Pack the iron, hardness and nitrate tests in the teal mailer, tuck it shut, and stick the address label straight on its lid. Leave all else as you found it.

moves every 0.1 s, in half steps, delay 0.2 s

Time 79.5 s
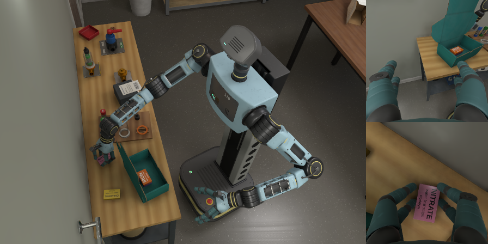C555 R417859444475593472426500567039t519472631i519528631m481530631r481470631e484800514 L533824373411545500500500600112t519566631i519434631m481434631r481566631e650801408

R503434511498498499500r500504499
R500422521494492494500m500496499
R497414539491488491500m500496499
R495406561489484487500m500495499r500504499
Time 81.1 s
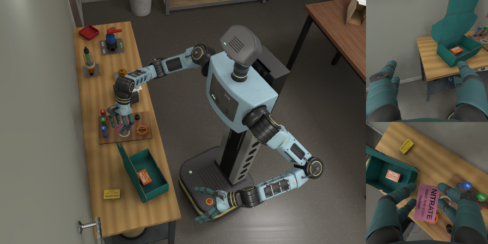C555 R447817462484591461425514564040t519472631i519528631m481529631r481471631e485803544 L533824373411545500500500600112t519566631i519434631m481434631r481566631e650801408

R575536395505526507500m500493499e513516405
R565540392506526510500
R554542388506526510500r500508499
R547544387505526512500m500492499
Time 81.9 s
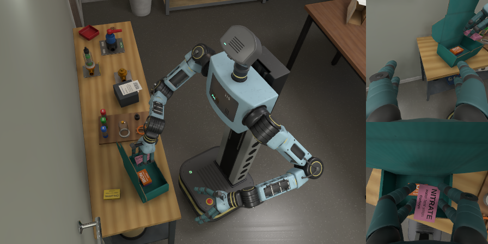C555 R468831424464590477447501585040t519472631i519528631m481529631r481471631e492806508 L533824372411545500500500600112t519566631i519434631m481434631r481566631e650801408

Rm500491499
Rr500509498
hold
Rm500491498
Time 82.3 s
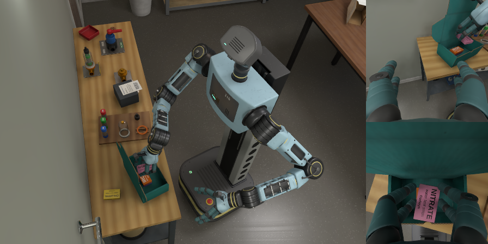C555 R470833419462590479451500587040t519472631i519528631m481529631r481471631e494806504 L533824373411545500500500600112t519566631i519434631m481434631r481566631e650801408

hold
R499510502
R498528504
R500548504m500490498r500509498e504510509
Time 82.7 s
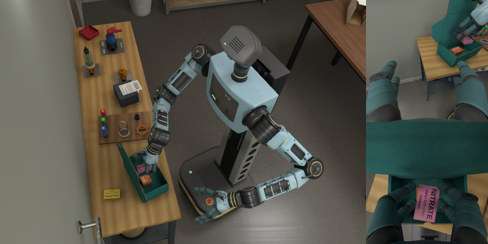C555 R470834419462590478451500587040t519472631i519528631m481529631r481471631e494806504 L533824372411545500500500600112t519566631i519434631m481434631r481566631e650801408

R500562504e505514512
R501562503
R501554503
R503542504m500490497r500510498
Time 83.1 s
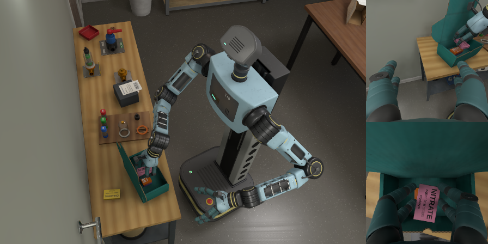C555 R470843419462590479451500587040t519472631i519528631m481529631r481471631e495808506 L533824373411545500500500600112t519566631i519434631m481434631r481566631e650801408

R501532503
R500522504
R501512503
Rm500489498
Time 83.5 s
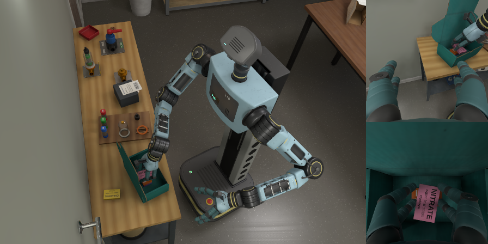C555 R470850419462590479451500587040t519472631i519528631m481529631r481471631e497810507 L533824373411545500500500600112t519566631i519434631m481434631r481566631e650801408

Rr500510497
hold
hold
hold
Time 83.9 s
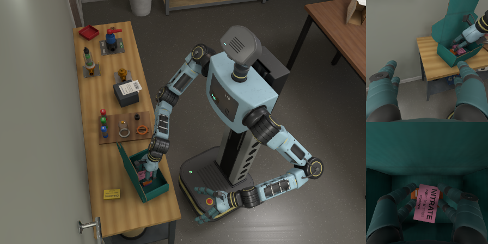C555 R470851419462590478451500587040t519472631i519528631m481529631r481471631e497810507 L533824373411545500500500600112t519566631i519434631m481434631r481566631e650801408

R501500503t500490500i500510500m500499499r500500499 L484502505498506499500t500488500i500512500m500512500r500488500
Rm500501499r500498499 L465504506496512495500
Ri500508500m500503500r500497500 L448508508494518494500t500489500i500511500m500511500r500489500
R499494502m500503500r500497500 L441508509494520494500t500489499i500510499m500510499r500490499
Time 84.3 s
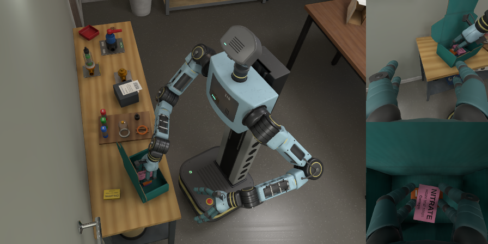C555 R470851419462590478451500587053t519465631i519534631m481530631r481470630e497811507 L531825373411546503503501600099t519557632i519442632m481442632r481558632e648801405

R499484502m500505500r500495500 L438508510492522493500t500489500i500511500m500511500r500489500
R501468503m500506501r500495501 L437506511490524493500t500489500i500511500m500511500r500489500
R501444503r500495501 L439504512491526491500t500488500i500512500m500512500r500488500
R500424504500498500500e482478491 L442502510491526491500t500488500i500511500m500511500r500489500
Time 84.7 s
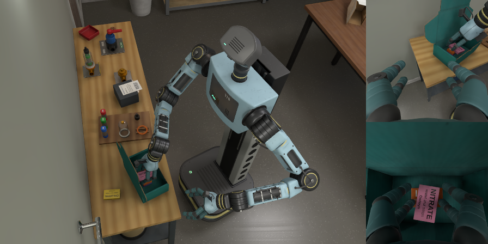C555 R470848419462590478451500587058t519463631i519537631m481534631r481465630e496810507 L520826375414549512516505599074t519544631i519454631m481454631r481546631e640800391

R501424510499486502500m500502500e477478506 L445498509490526490500t500488500i500511500m500511500r500489500
R503434520499472502500 L448494508490526490500t500490500i500512500m500512500r500488500
R503446533499462502500 L451488507489528487500t500495500i500510500m500510500r500490500
R502452547499458502500 L453484507489528487500t500496500i500505500m500505500r500495500
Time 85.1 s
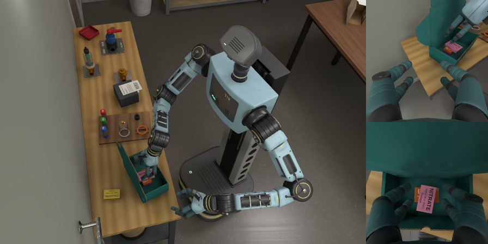C555 R470836420463590475444500583059t519462631i519537631m481537631r481463631e493807508 L509827376420555522532509594047t519530631i519467631m481467631r481533631e629797380

R499458556499456502500 L456478506489528487500t500497499i500504499m500504499r500496499
R497460560499456502500 L456472506490526485500t500491498i500512497m500512497r500488497
R492460561500456500500 L457466504490526485500t500499500i500502500m500502500r500498500
R486460563500456500500 L458462502490524485500t500502501
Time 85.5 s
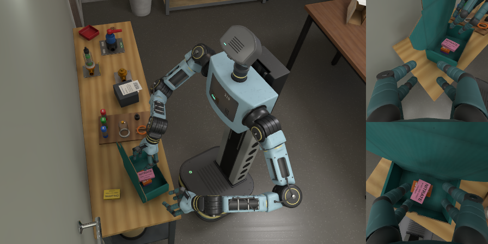C555 R470828428469589466425500566059t519462631i519537631m481538631r481463631e488807519 L501824377429563531549511587033t519524630i519475631m481475631r481525631e615798374

R478458561500454500500 L459460501490524485500t500504501
R470458559500454500500 L458458498490524485500
R464456553500454500500e474468556 L458456498490524485500
R458458548500456500500 L458456498491522484500
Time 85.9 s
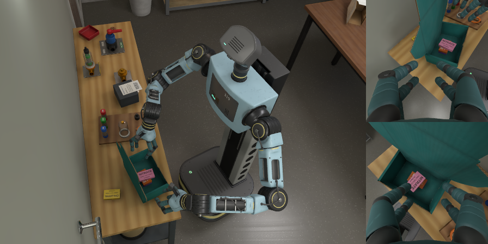C555 R467820440481589458408499540059t519462631i519537631m481538631r481463631e484804531 L493817377442572538564511576035t519526631i519475631m481475631r481525631e600797371

R450458541500456500500 L458458498491522484500
R444458536500456500500 L458462498491522484500
R441458529498454499500 L460466499491522484500
R437460525498456499500 L462470500491522484500
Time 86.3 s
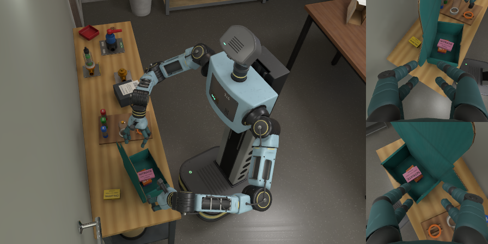C555 R458813447493589455401499514059t519462631i519537631m481538631r481463631e481798538 L486810377455580541575508566035t519526631i519474631m481474631r481526631e583793370

R436464518500456500500 L462476502492522482500
R435468511500456500500 L466484504492522482500
R438476505500456500500 L473498508491520484500
R444482499500456500500 L482508508491518486500
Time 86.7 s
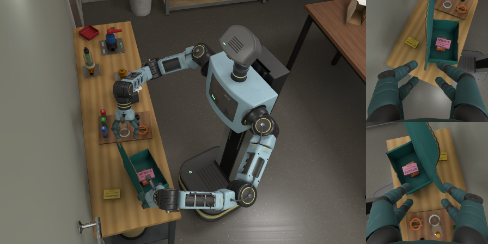C555 R448807450505589454401500489059t519462631i519537631m481538631r481463631e477792537 L480807377469585542583503556035t519526631i519474631m481474631r481526631e567785372

R453492495500456500500 L491510509
R465502490499456502500
R480514487499462502500
R493520487499472502500
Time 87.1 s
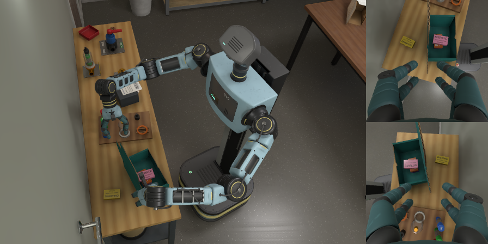C555 R439806449519588457408501460059t519462631i519537631m481538631r481463631e474785529 L477809378477588541587500549035t519526631i519474631m481474631r481526631e561782375

R500516491499484502500
hold
hold
R504500502500500500500
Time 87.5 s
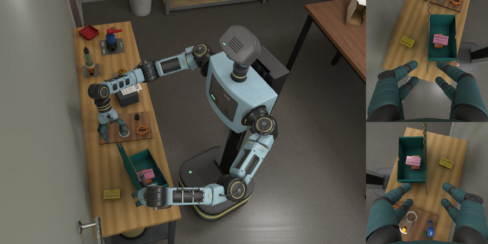C555 R438809447523588459413500451059t519462631i519537631m481538631r481463631e474784524 L477809378477588541587500549035t519526631i519474631m481474631r481526631e561782375

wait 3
R504498500 L505498503
hold
hold
L504498502
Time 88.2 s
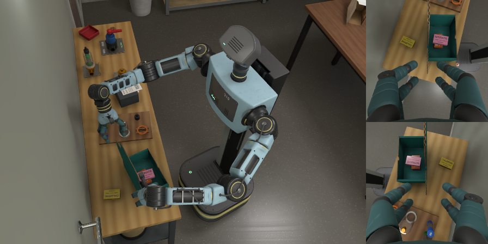C555 R438809447523588459413500451059t519462631i519537631m481538631r481463631e474784524 L478809378477588541587500549035t519526631i519474631m481474631r481526631e561782375

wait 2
R505504498t500505500i500495500m500495500r500505500 L496518512t500495500i500505500m500505500r500495500
R506512497 L491536520
R508520493t500505500i500495500m500495500r500505500 L488550527t500495500i500505500m500505500r500495500
R507524490t500505500i500495500m500495500r500505500 L488552527t500495500i500505500m500505500r500495500
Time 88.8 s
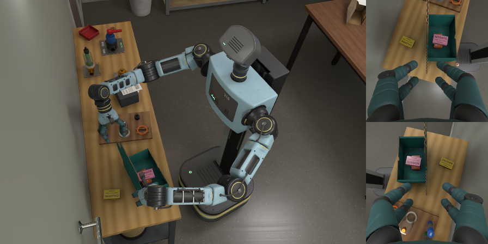C555 R439809447523588459413500451055t519465631i519536631m481536631r481464631e474785524 L477810379477588541587500549031t519524631i519476631m481476631r481524631e561784375

R510524490t500505500i500495500m500495500r500505500 L488548526t500495500i500505500m500505500r500495500
R510524490t500505500i500495500m500495500r500505500 L491542520t500495500i500505500m500505500r500495500
R509524491t500505500i500495500m500495500r500505500 L495526513t500495500i500505500m500505500r500495500
R508524493t500505500i500495500m500494500r500506500 Lt500495500i500505500m500505500r500495500
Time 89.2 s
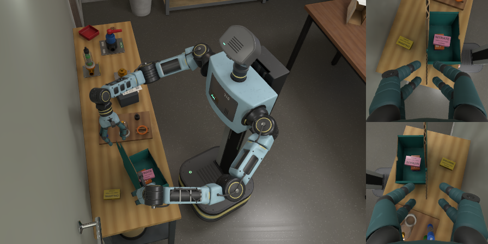C555 R440813445523588459413500451043t519471631i519530631m481530631r481470631e475787523 L475819383477588541587500549019t519517631i519482631m481482631r481518631e561788378

R508522493t500505500i500495500m500494500r500506500 Lt500495500i500505500m500505500r500495500
R509520491t500505500i500495500m500494500r500506500 Lt500495500i500505500m500505500r500495500
R507520490t500505500i500495500m500494500r500506500 Lt500495500i500505500m500505500r500495500
R507520492t500505500i500495500m500494500r500506500 Lt500495500i500505500m500505500r500495500
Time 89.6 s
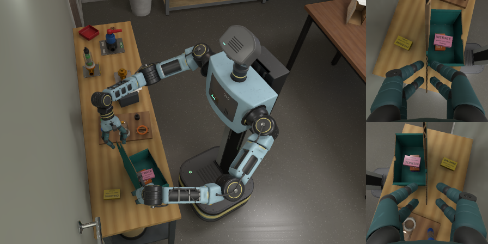C555 R441818443523588459413500451030t519478631i519524631m481523631r481477631e476788523 L474822385477588541587500549006t519511631i519488631m481488631r481512631e561788378

R506516494t500505500i500495500m500494500r500506500 Lt500495500i500505500m500505500r500495500
R506512497t500505500i500495500m500494500r500506500 Lt500496499i500505498m500505498r500495498
R505506498t500505500i500495500m500494500r500506500 Lt500489494i500517491m500517491r500484491
Rt500505500i500495500m500494500r500506500 Lt500482489i500527483m500527483r500474484
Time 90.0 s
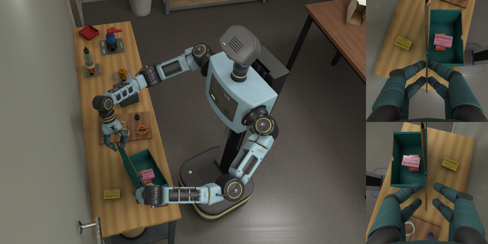C555 R442821442523588459413500451020t519483631i519519631m481517631r481483631e477790522 L474822384477588541587500549000t519507632i519491632m481491632r481508632e561788378

R502500501t500505500i500495500m500494500r500506500 Lt500480488i500530480m500529480r500472481
Rt500505500i500495500m500494500r500506500 Lt500481489
Rt500505500i500495500m500494500r500506500 Li500529481m500528481
Rt500506500i500495500m500494500r500506500
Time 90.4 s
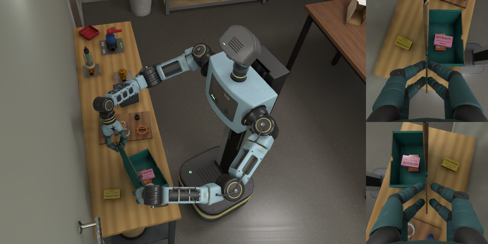C555 R442822441523588459413500451006t519490631i519512631m481510631r481490631e477790522 L474822385477588541587500549000t519506630i519493631m481493631r481506630e561788378

Rt500501499i500495500m500499499r500501499 Lr500473482
R504498502500502500500t500500499i500495500m500499499 L504498502500498500500
R507500504500514500500t500506497i500493497m500490495r500510495 L506498506500486500500
R511498506500528500500t500515494i500483491m500478489r500522489 L510498507500472500500
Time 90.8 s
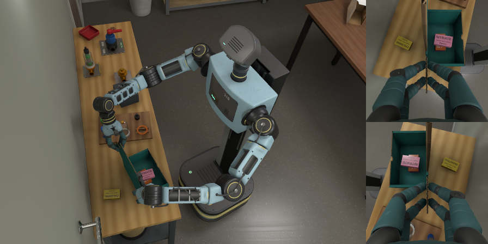C555 R442822441523588459413500451001t519492631i519509631m481509632r481492632e477790522 L474822385477588541587500549000t519506630i519493631m481493631r481506630e561788378

R514498508500540500500t500521489i500474483m500469481r500531481 L513498509500462500500
R517498507500546500500t500521488i500472481m500468479r500531480 L515498510500456500500
R517500507500548500500 L514500512500454500500
R515500506500548500500e505516532 L512500511500452500500
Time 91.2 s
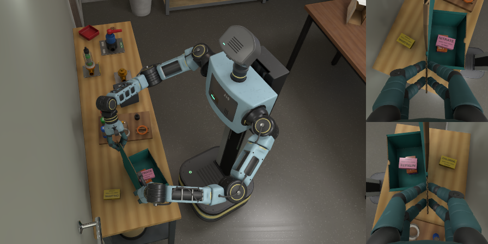C555 R443822442516589456406500467000t519494631i519507631m481507631r481495631e478794527 L475822385471588536578500563000t519506630i519493631m481493631r481506630e566792376

R516498504498546499500 L511500513502452501500e532514492
R516498504498546499500 L510498515502452501500
R517498502498548499500 L510498515500452500500
R518498501500548500500 L510498515500452500500
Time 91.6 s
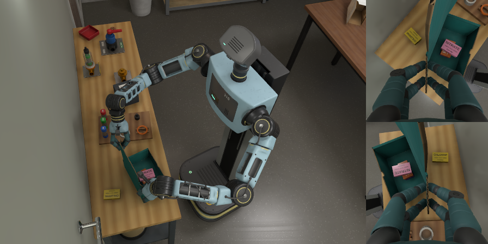C555 R445822442502588453400500495000t519494631i519507631m481507631r481495631e479797533 L477822387461588526556500583000t519506631i519493631m481493631r481506630e573795375

R518498501500548500500 L508500515500452500500
R517498498500548500500 L508500515502452501500
R517500498498548499500 L505500516502452501500
R517498498498548499500 L505498516500452500500
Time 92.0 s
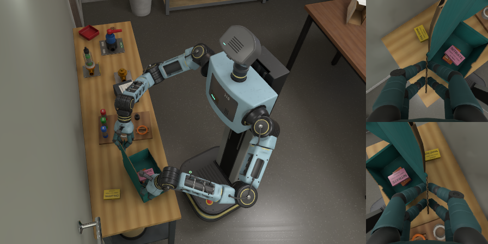C555 R448822442489589455403499523000t519494631i519507631m481507631r481495631e481799534 L478822389455588514530500595000t519506631i519493631m481493631r481506630e575797375

R516498495498548499500 L504498518500452500500
R514498494500548500500 L502498517500452500500
R515500492500548500500 L502498517502452501500
R515500492500548500500 L499498518502452501500
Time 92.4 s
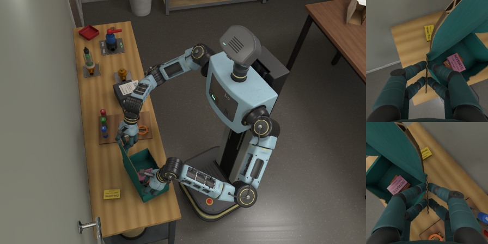C555 R450822441476588460414500550000t519494631i519507631m481507631r481495631e482801532 L479822392453588500502501600000t519506631i519493631m481493631r481506630e575799376

R514498491500548500500i500472481r500529481 L499498518500452500500i500528481r500474483
R514498491500548500500 L498498517500452500500
R512498491499548502500 L496498516500452500500e466504520
R513498489497546501500 L496500516500454500500e465502522
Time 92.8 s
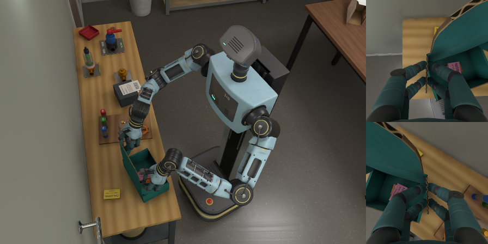C555 R452822440465589470434499575000t519494631i519507631m481507631r481495631e484803526 L478822394455588486470500595000t519506631i519494631m481493631r481506630e570801380

R511498488499544502500 L494498515500456500500e465502522
R510498490500538500500 L495498513500462500500
R507498495500526500500 L497498510500474500500
hold
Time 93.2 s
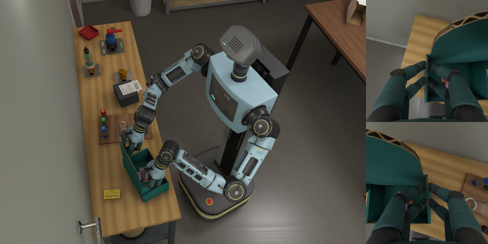C555 R454822438458588480457499590000t519494631i519507631m481507631r481495631e486804518 L477822396461588474445500584000t519506631i519493631m481493631r481506630e565802384

hold
hold
R500500504500488500500 L504498502500506500500t500485492i500522487m500522487r500480489
R498500508500476500500 L505498498500512500500t500495498i500508497m500508497r500493497
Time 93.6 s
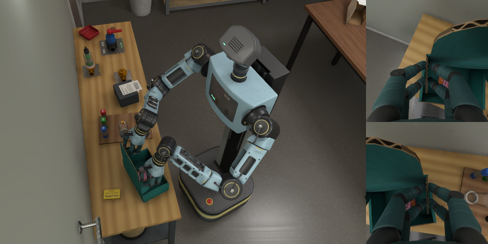C555 R454822437457588483462500592000t519494631i519507631m481507631r481495631e486804517 L477822397462588472441500580000t519506631i519493631m481493631r481506630e563802385

R494498511498464499500e487496536 L505498496500520500500t500501500i500499500m500499500r500501500
R493498512498460499500e486494543 L506498494500524500500t500503500i500497500m500497500r500503500
R492498514498456499500 L506498494500528500500t500505500i500496500m500496500r500505500
R491498513500456500500 L506498494502528501500t500518500i500483499m500484499r500517500
